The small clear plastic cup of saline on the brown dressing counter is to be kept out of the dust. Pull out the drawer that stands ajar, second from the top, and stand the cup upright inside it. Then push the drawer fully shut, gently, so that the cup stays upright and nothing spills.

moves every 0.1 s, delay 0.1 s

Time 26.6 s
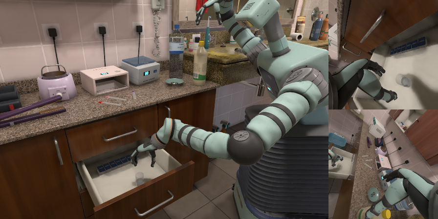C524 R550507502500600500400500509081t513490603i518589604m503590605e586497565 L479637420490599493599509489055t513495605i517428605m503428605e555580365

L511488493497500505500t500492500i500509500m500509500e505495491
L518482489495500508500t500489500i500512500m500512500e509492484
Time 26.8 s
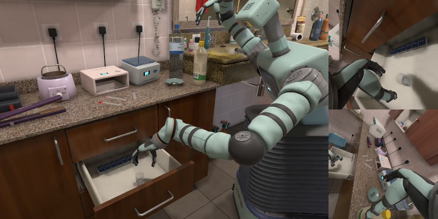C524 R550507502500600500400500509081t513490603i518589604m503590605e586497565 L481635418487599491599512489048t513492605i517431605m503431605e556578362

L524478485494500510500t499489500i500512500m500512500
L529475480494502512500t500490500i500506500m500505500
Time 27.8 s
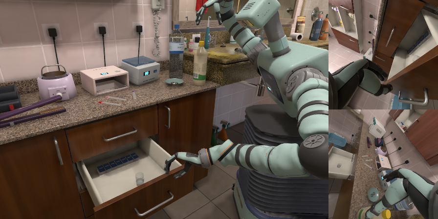C524 R550507502500600500400500509081t513490603i518589604m503590605e586497565 L508629390438578488576555466021t513477605i517444605m503444605e586565335

L507530482501515509500
L500531489501515507500
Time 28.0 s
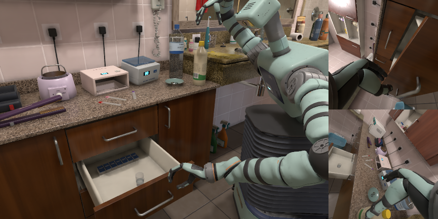C524 R550507502500600500400500509081t513490603i518589604m503590605e585497565 L510636386432573496568561458021t513478605i517443605m503444605e589568335

L495530495500514505500e497523507
L491527500500511503500e491523510
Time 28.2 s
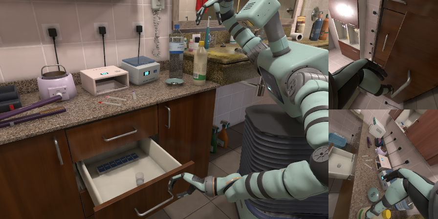C524 R550507502500600500400500509081t513490603i518589604m503590605e585497565 L508645385429570505559563450021t513478605i517443605m503444605e589573336

L487522503500508502500e489523512
L486516504
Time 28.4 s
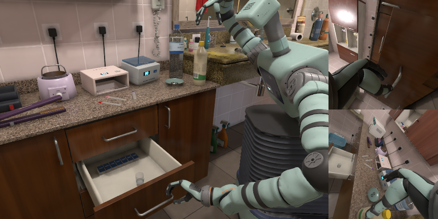C524 R550507502500600500400500509081t513490603i518589604m503590605e585497565 L505649386428569508556564448021t513478605i517443605m503444605e587578338

L487511504500501501500
L489508503
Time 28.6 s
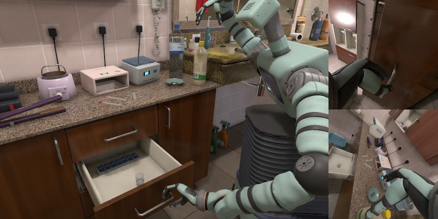C524 R550507502500600500400500509081t513490603i518589604m503590605e585497565 L502652387428569509555565447021t513478605i517443605m503444605e586581340

L492506503
L495502502
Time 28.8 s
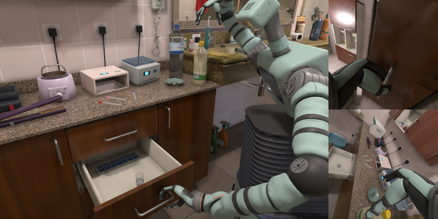C524 R550507502500600500400500509081t513490603i518589604m503590605e586497565 L500654387428569509555565447021t513478605i517443605m503444605e584584342

hold
hold
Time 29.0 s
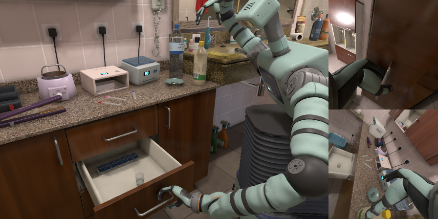C524 R550507502500600500400500509081t513490603i518589604m503590605e586497565 L500654387428569509555565447021t513478605i517443605m503444605e584584342

hold
Lt500494500i500504500m500505500
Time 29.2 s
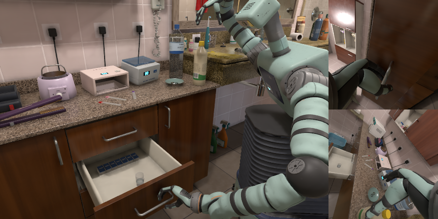C524 R550507502500600500400500509081t513490603i518589604m503590605e586497565 L500654387428569509555565447021t513478605i517443605m503444605e584584342

hold
Lt500494500i500504500m500505500
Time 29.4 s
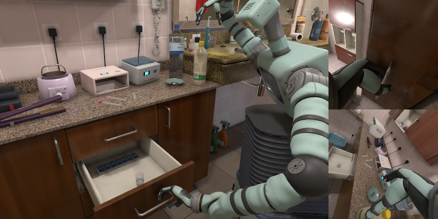C524 R550507502500600500400500509081t513490603i518589604m503590605e586497565 L500654387428569509555565447015t513474605i517446605m503447605e584584342

Lt500495500i500505500m500505500
Lt500495500m500505500
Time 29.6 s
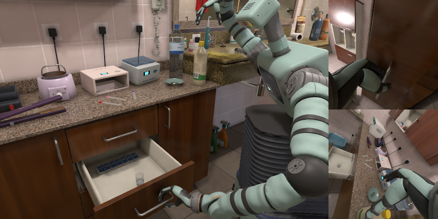C524 R550507502500600500400500509081t513490603i518589604m503590605e586497565 L500654387428569509555565447008t513471605i517449605m503450606e584584342

Lt500495500i500505500m501500500
Lt500495500i500505500
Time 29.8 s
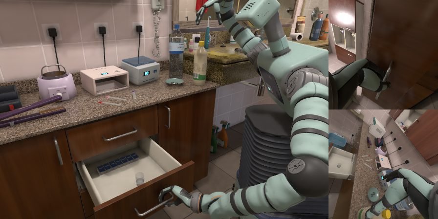C524 R550507502500600500400500509081t513490603i518589604m503590605e586497565 L500654387428569509555565447005t513469605i517451605m503450606e584584342

Lt500499499i500505500m500499499
Li500505500
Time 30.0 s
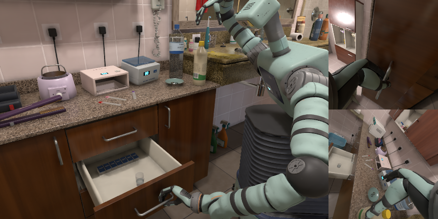C524 R550507502500600500400500509081t513490603i518589604m503590605e586497565 L500654387428569509555565447003t513468605i517454606m504449606e584584342

Lt500492498i500503499m500503499
Lt501484495i500508496m500506498
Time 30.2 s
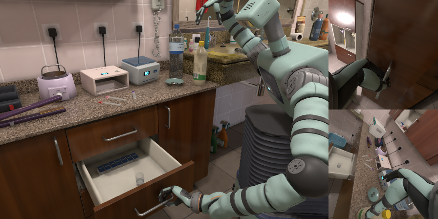C524 R550507502500600500400500509081t513490603i518589604m503590605e586497565 L500654387428569509555565447001t513467605i518457605m504450605e584584342

Lt502481493i499509495m500507498
L499497503t502480491i499509495m500508497
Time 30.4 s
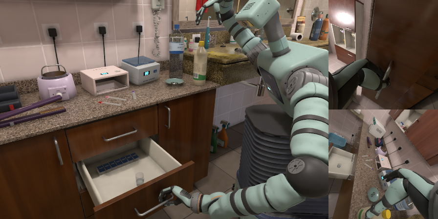C524 R550507502500600500400500509081t513490603i518589604m503590605e586497565 L500655387428569509555565447000t513465604i518458604m503450605e584584342

L496496507
L492496513t503478490i499510495
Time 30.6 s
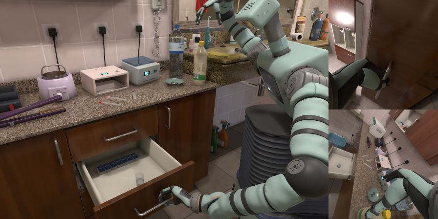C524 R550507502500600500400500509081t513490603i518589604m503590605e586497565 L498655389428569509555564447000t512465604i517459603m503451605e584585343

L489496518t504476488i499511494m501508496
L485496523t504474486i500513493m501509495
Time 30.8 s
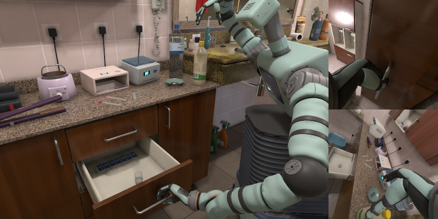C524 R550507502500600500400500509081t513490603i518589604m503590605e586497565 L496655393428569509555564447000t512464604i517460603m504452605e582586344

L482495528m501508496
L480495531t505475487i498511494
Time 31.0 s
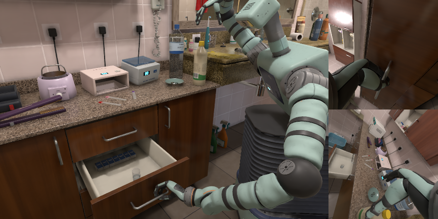C524 R550507502500600500400500509081t513490603i518589604m503590605e586497565 L493655397428569509555564447000t511464604i518460603m504452605e580589347

L479495532500500500500m500508496
L479494532e479509522
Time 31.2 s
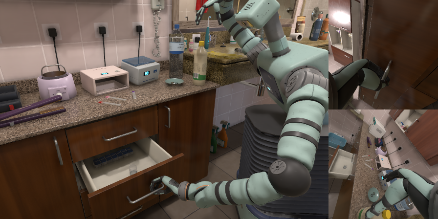C524 R550507502500600500400500509081t513490603i518589604m503590605e586497565 L488655404428569509556564447000t511464603i518461603m504452605e576592352

L479494532
L479494532t506475487
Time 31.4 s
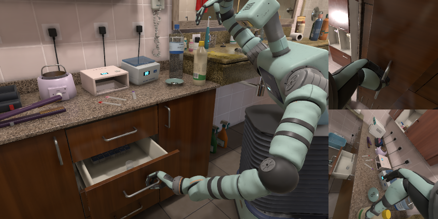C524 R550507502500600500400500509081t513490603i518589604m503590605e586497565 L483655411428569509556564447000t511464603i519461603m504452605e572594356

L480494531
L480494531500500500500
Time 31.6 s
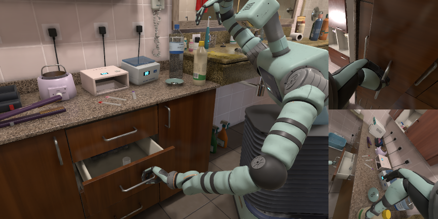C524 R550507502500600500400500509081t513490603i518589604m503590605e586497565 L478655419428569509555564447000t511464604i519461603m504452605e569596362

L480494531t506475487
L481494530t507475487
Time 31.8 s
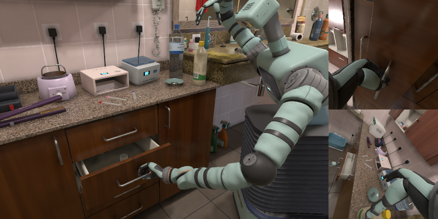C524 R550507502500600500400500509081t513490603i518589604m503590605e586497565 L474655424428569509555564447000t511464604i519461603m504452605e565598368

L482494529500500500500
L484494526i498511494
